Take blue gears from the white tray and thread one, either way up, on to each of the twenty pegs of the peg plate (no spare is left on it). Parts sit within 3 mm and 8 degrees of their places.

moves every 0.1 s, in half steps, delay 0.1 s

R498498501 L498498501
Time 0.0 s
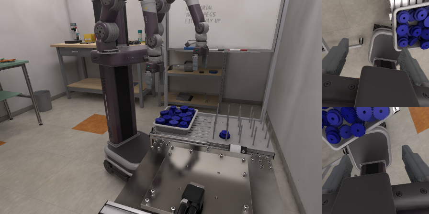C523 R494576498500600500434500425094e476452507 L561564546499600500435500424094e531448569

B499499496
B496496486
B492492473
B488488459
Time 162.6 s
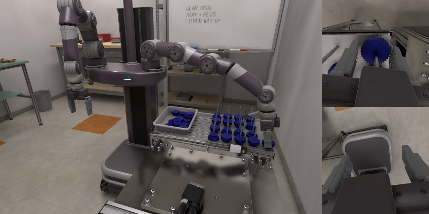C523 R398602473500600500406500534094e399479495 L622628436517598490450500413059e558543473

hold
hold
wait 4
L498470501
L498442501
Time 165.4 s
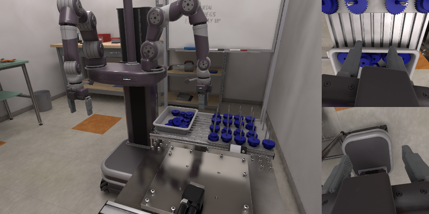C523 R398602473500600500406500534094e399479495 L555604492504600498450500413047e536479499

L430498561504500505500
L447500544504500505497
Re499500498 L470502526e501500513
L487504510501500502500
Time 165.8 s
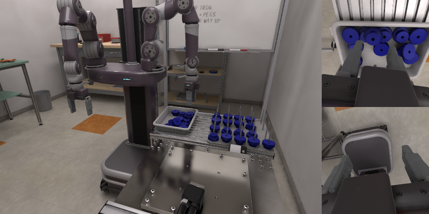C523 R398602473500600500406500534094e399479495 L542603504501600500450500413045e531477506

hold
hold
hold
hold
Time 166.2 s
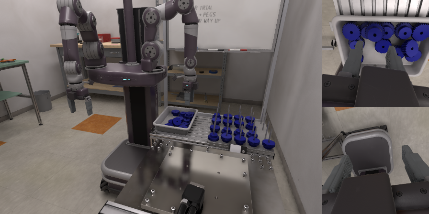C523 R398602473500600500406500534094e399479495 L540604505500600500450500413044e531477507

hold
hold
L501518502
L501538502
L501554502
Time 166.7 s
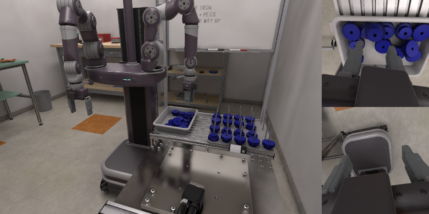C523 R398602473500600500406500534094e399479495 L540605505500600500450500413044e532479507

L501556502
L501548502
L498536501
L498530501
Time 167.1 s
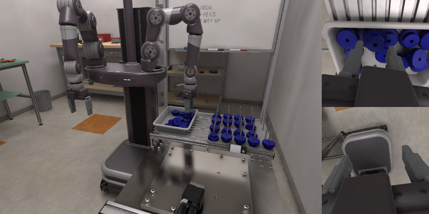C523 R398602473500600500406500534094e399479495 L541617506500600500450500413044e539489506

L498526501
L500516500
hold
hold
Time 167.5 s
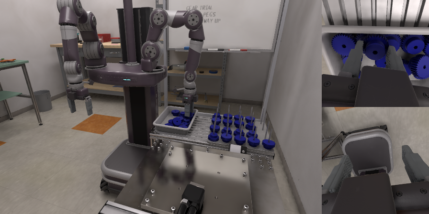C523 R398602473500600500406500534094e399479495 L541622505500600500450500413044e542495505

L498498501500500500481
hold
hold
hold
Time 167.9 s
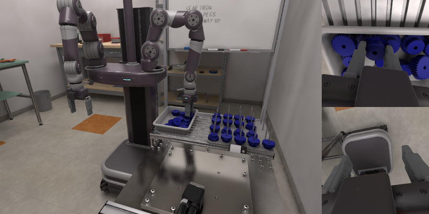C523 R398602473500600500406500534094e399479495 L541622505500600500450500413035e542495505

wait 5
L500500500
hold
hold
L498478501
L502452499
L514430492
L529422481500498500500
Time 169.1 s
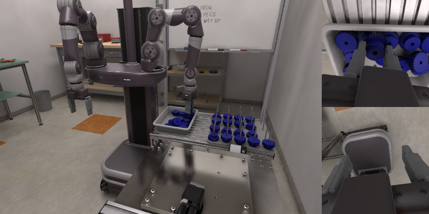C523 R398602473500600500406500534094e399479495 L541616505500600500450500413035e540491505

L555432465
L576450454500498500500
L589460449500498500500
L590466446497496499500
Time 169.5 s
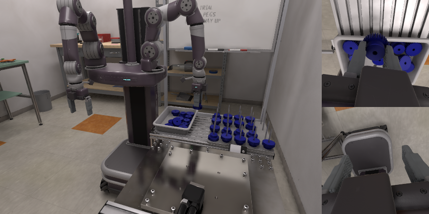C523 R398602473500600500406500534094e399479495 L554604498500600501452501412035e534480503

L592476445497496497500
L594488444495498493500
L595496444497498493500
L595498444496498491500
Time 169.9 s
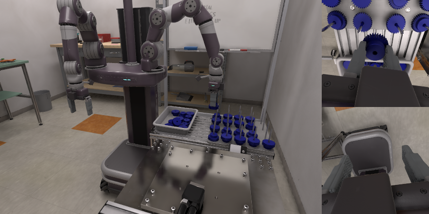C523 R398602473500600500406500534094e399479495 L573600486502600499454500411035e539481498

L595498444496498491500
L595496444494498492500
L594498444494498492500
L595498444496496491500
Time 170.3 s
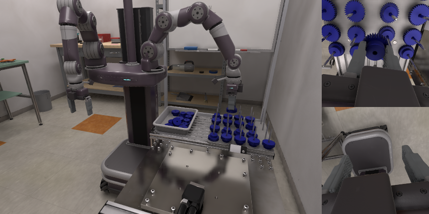C523 R398602473500600500406500534094e399479495 L593600474506600497455500411035e546488493

L595498444496496491500
L595498444496498491500
L596498445496498491500
L591498448496498491500
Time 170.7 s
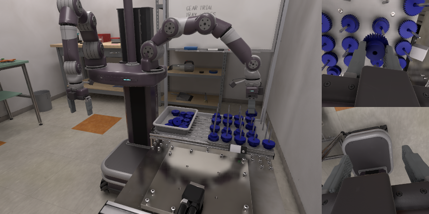C523 R398602473500600500406500534094e399479495 L613600463511599495457501410035e554499487

L575498457494498492500
L555498470
L529498486498500494500
L509498496
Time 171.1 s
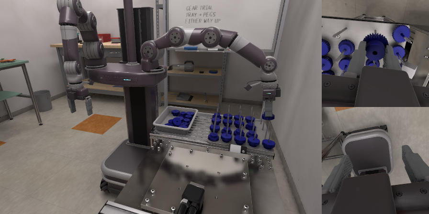C523 R398602473500600500406500534094e399479495 L628600454515599493458500409035e560513483

hold
hold
hold
hold
L500508500502500504500
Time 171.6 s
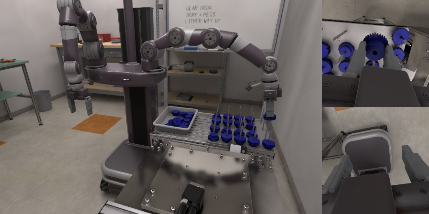C523 R398602473500600500406500534094e399479495 L628600454516598493458500409035e561515483

L497520499502500506500
L497526499
L500524500
L500526500
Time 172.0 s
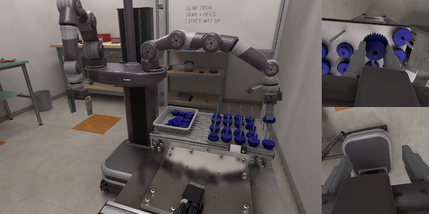C523 R398602473500600500406500534094e399479495 L628605454513599494458500409035e562519482

L502528499
L502536499
L503546501
L501566502
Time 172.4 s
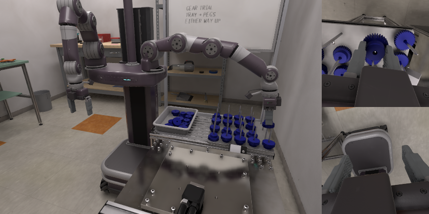C523 R398602473500600500406500534094e399479495 L628612453513599494458500409035e563526482

L500580500
Re501500497 L500568500e502572499
L498546501499500498510
L499520503499500498508
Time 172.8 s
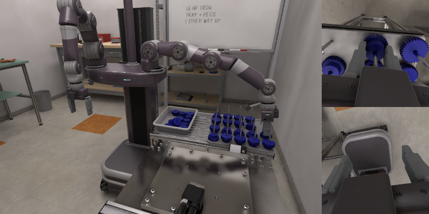C523 R398602473500600500406500534094e399479495 L629626453513599494458500409035e563540482

hold
L498498501
hold
hold
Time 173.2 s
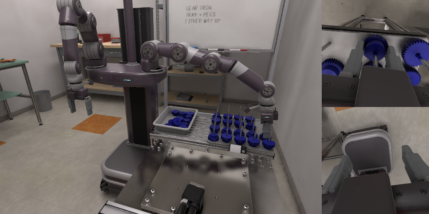C523 R398602473500600500406500534094e399479494 L629628453514599494458500409043e563542482

hold
L499498503
L499494503
L498470501
L498442501
L496410502
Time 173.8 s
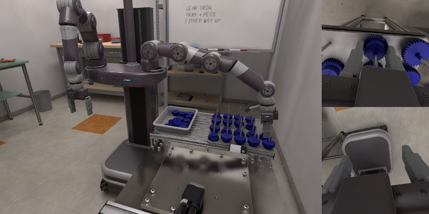C523 R398602473500600500406500534094e399479494 L629625453514599494458500409043e563536482

L491396504501500502500
L467400510504504505500
L440420517508510509503
L411452525513516514500
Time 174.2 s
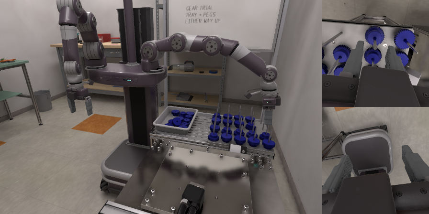C523 R398602473500600500406500534094e399479494 L626608454513599495457501410043e562519482

L393480531516518517500
L383494533516520517500
L383498533517520519505
L382498535517520519500
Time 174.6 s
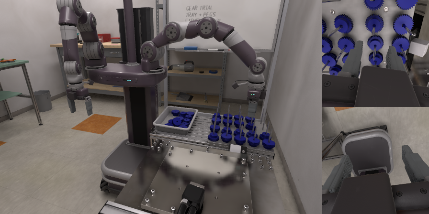C523 R398602473500600500406500534094e399479494 L606602459504600503446505416046e555502482

L384498535517520519500
L383496533517520519500
L383496533519520518504
L384498535518520516500
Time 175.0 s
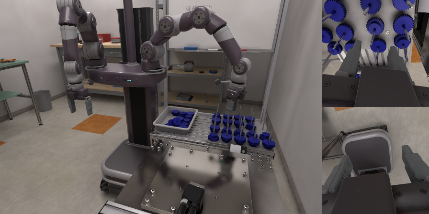C523 R398602473500600500406500534094e399479494 L583601466493599514434506425051e547492481

L384498535516520517500
L386500534517522519500
L386504534517522519504
L386510534517520519500
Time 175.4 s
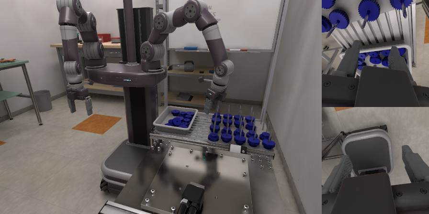C523 R398602473500600500406500534094e399479494 L559601472486595527423507436055e538487478

L386516534517520519503
L388520533516520517500
L393520531516518517500
L412516527513514514500
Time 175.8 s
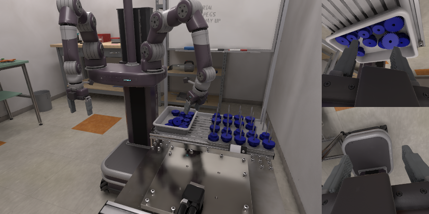C523 R398602473500600500406500534094e399479494 L536604479480589540414504449062e531487472

L435510521509512511500
L464504513
hold
hold
